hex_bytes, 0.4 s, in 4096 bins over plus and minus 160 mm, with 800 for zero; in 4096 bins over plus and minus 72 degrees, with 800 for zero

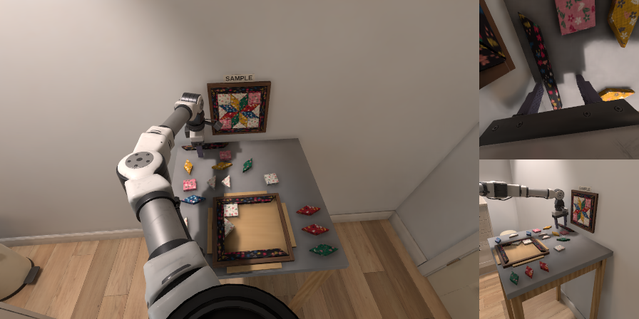R -161 622 673, -1 100 9, 11 9 -99, 64. Base. Head -4 46. Camera 642, 0 72 70, 100 0 0

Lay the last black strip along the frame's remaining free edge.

8028767F47717FE7FF6A2800800800800800
